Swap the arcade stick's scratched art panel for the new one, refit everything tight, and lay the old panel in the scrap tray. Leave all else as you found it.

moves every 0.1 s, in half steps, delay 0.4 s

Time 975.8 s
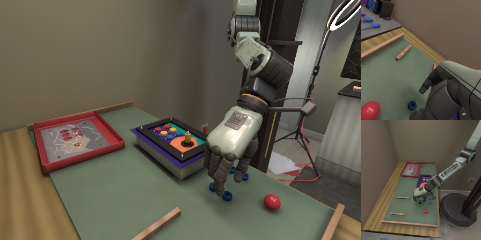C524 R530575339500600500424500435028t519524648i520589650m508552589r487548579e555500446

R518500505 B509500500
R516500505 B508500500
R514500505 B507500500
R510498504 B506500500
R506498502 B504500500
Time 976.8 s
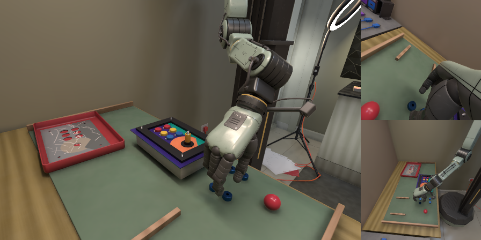C524 R530575338500600500424500435028t519524648i520589650m508552589r487548579e549501446

hold
R500512500t500501500i500499500
R500522502t500504500i500496500
R500526502
R500526500t500504500i500496500
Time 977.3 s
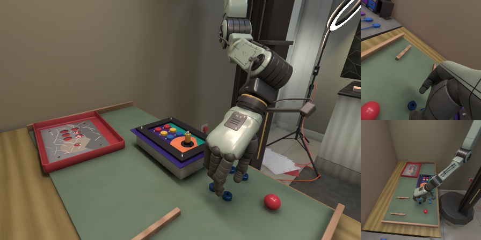C524 R530575338500600500424500435028t519524648i520589650m508552589r487548579e549501446

R500520500t500503500i500496500
R500512500
R500506502t500503500i500496500
Ri501496500
Rt500503500
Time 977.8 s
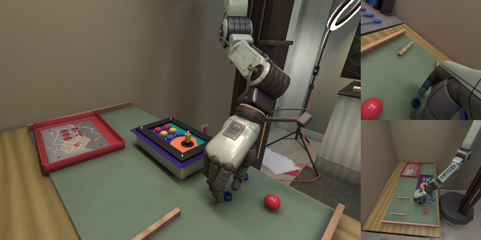C524 R530582338500600500424500435020t520529648i520583650m508552589r487548579e549500444

Rt499503500i500496500
Rt500503500i500497500
Rt500503500i500496500
Rt500503500i500496500
Rt500503500i500496500
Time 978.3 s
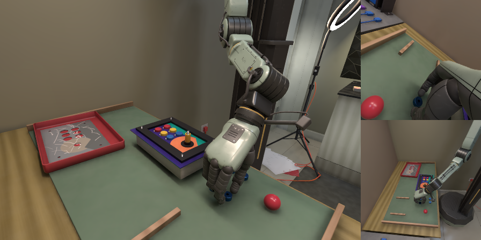C524 R530583339500600500424500435014t519533648i521578650m508552589r487548579e549500444

Rt500503500i501496500
Rt500499500i500499500
Rt500503499i500496499m500500499r500501499
Rt501508498i501493498m500500496r500500497
Rt501510497i501492497r500500496
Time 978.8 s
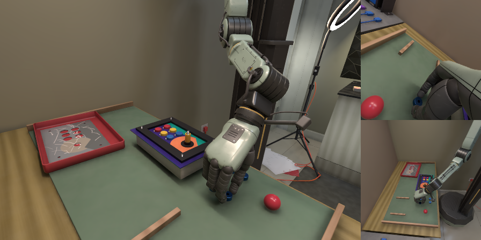C524 R530583339500600500424500435009t520536649i521574650m508552589r487548579e549500444

Rt501509498m500500496
Rt500509498i501491498m500500496r500500496
Rm500500496
Rm500500496r500500497
Rt501509498m500500496r500501497
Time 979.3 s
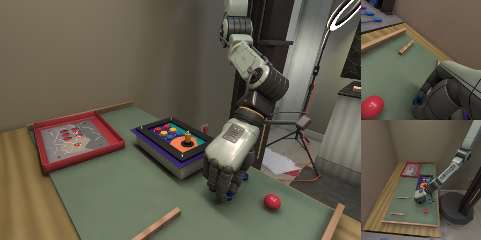C524 R530583339500600500424500435007t520537648i521573649m508553585r487548576e549500444

hold
R500496500m500500497r500501497
R500482500500496500500m500501497r500501497
R500462500500488500500
R498440504500476500500
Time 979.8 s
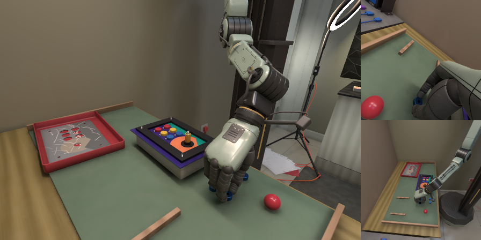C524 R530583339500600500424500435007t520537648i521573650m509553579r487549571e549500444

R494424506500464500500r500502499
R487426515500458500500
R477432521500456500500
R473442525502456498500
R465458533502454498500
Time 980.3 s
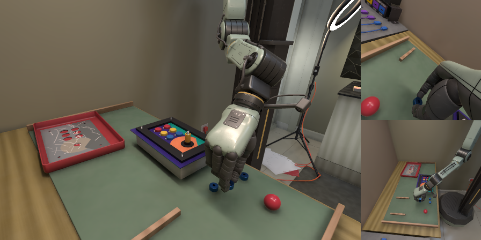C524 R529570339500600500436500423008t520537648i521573650m509554576r487550568e548503451

R458474542500454500500
R456482544500456500500
R456490544500454500500
R456498544500454500500
R456502544502454500500
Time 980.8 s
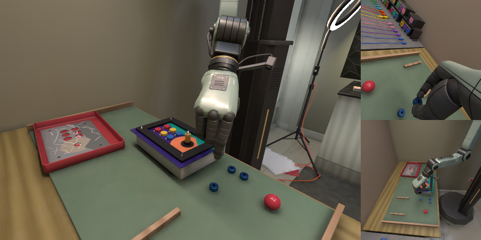C524 R521556347500600500475500403008t520537648i521573650m509554576r487552567e543506462

R454502544502452500500
R450500548502448500500
R448500550502446500500
R444500554502444498500
R440502558502440500500
